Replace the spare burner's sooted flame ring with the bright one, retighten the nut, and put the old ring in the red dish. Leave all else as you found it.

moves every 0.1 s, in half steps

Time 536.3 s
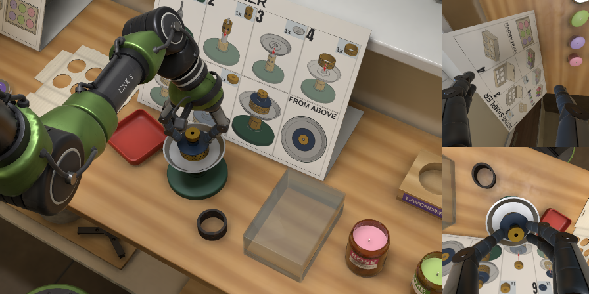C553 R475757447488599500401488513035t500473646i512526647m488525646e433676372 L363719549509589544420533449126t500575645i512426647m488426647e358677449

R499498502504350499500t500506499i500494499m500495500
R499498502504358499500t500506500i500495500
R499498502504380499500i500496500m500495500
R501498502505422497500t500505500i500496500m500495500
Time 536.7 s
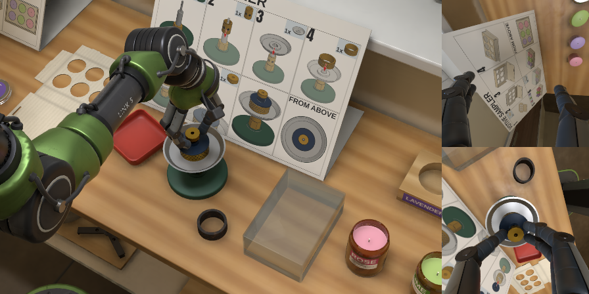C553 R475757448491599492424488436025t500479646i512521646m488521646e431677365 L363719549509589544420533449126t500575645i512426647m488426647e358677449

R502498501504476499500t500502499i500499500m500499500
R501500496502540501500t500510496i500493498m500493498
R499502496500588500500t500519492i500486495m500486495
R500502494500624500500t500516494i500488496
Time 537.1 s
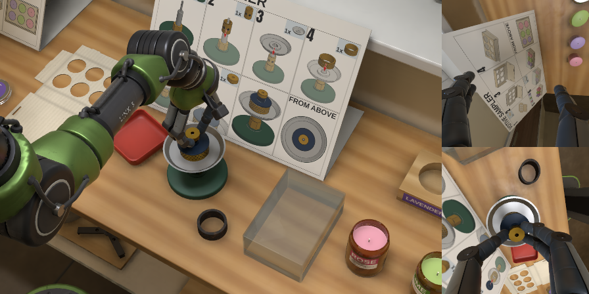C553 R475757448491599493420489440016t500483644i512516645m488517646e431677365 L363719549509589544420533449126t500575645i512426647m488426647e358677449

R500500494500642500500t500518492i500488495m500487495
R500500494501652498500t500520491i500486494m500486494
R498500493499656498500t500522490i500485494m500485494
R498500493498656499500t500523489i500483493m500483493
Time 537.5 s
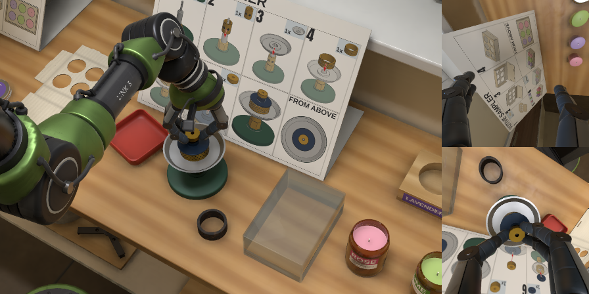C553 R476757447489599503402489518015t500484644i512516645m488516645e433676372 L364719549509589544420533449126t500575645i512426647m488426647e358677449

R496500493498658499500
R495500494498658501500
R495500496498656501500
R495498496498656501500
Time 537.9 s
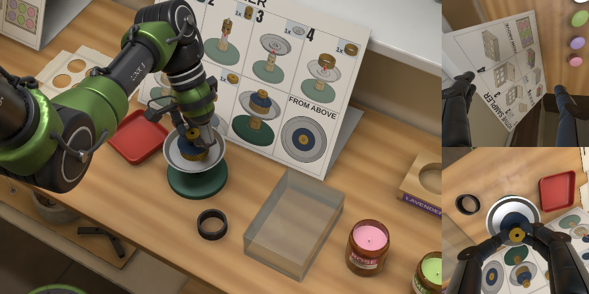C553 R475757447495599511454488588015t500484644i512516645m488516645e438673381 L363719549509589544420533449126t500575645i512426647m488426647e358677449

R494498498498656501500
R494500500499656502500
R494500500499656502500
R496498501499656502500
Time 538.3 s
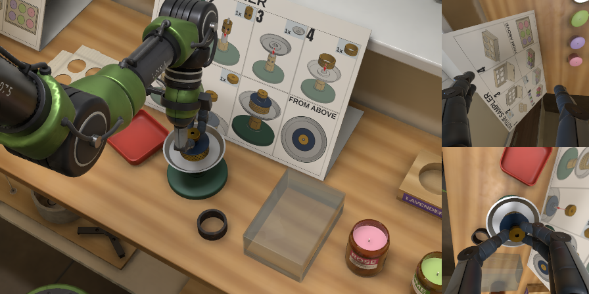C553 R475757447506599510539488591014t500484644i512516645m488516645e442671384 L363719549509589544420533449126t500575645i512426647m488426647e358677449

R495498503501656504500
R497498503501656504500
R497500503501658502500
R499500504501658502500
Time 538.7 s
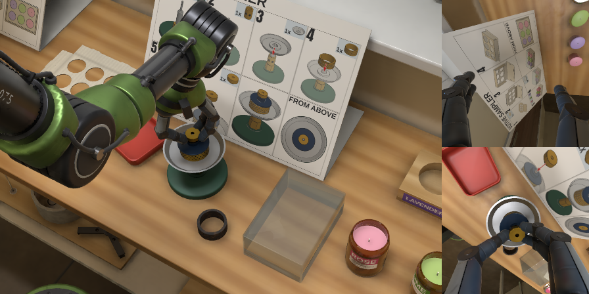C553 R474757447511599502596489527014t500484644i512516645m488516645e443672381 L363719549509589544420533449126t500575645i512426647m488426647e358677449

R499500504502658501500
R501500502502656501500
R501500502504656501500
R504500501504656501500
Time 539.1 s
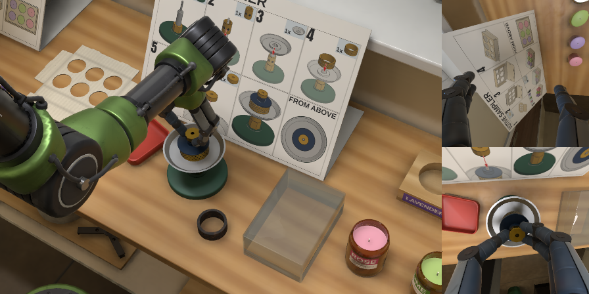C553 R474757448509599492581488442014t500484644i512516645m488516645e438675372 L363719549509589544420533449126t500575645i512426647m488426647e358677449

R504500501504656501500
R504500499502650499500
R504500499502640499500
R502498499502614499500
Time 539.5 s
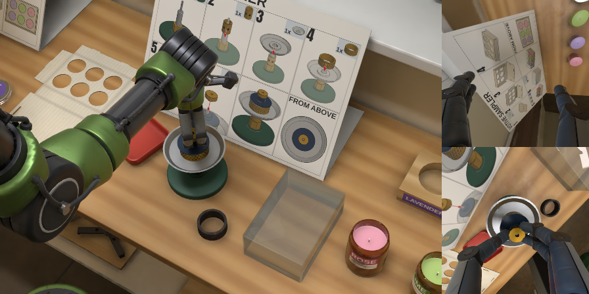C553 R475757448500599488508488401014t500484644i512516645m488516645e433677366 L363719549509589544420533449126t500575645i512426647m488426647e358677449

R502498499502572499500i500482492m500482492
R501498498502534499500
hold
hold
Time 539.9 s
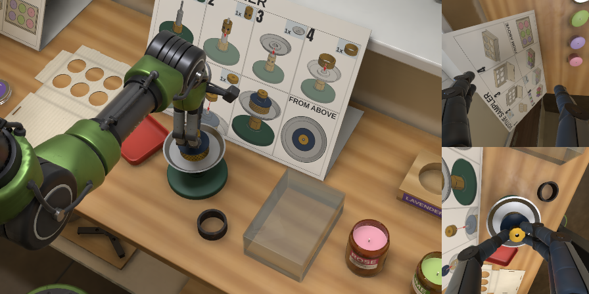C553 R475757448497599490476490403014t500484644i512516645m488516645e432677364 L363719549509589544420533449126t500575645i512426647m488426647e358677449

hold
R501500498500498500500t500518492i500485494m500485494
R499500498500490500500t500507497i500494498m500494498
R499500498500456500500t500499500i500501500m500501500
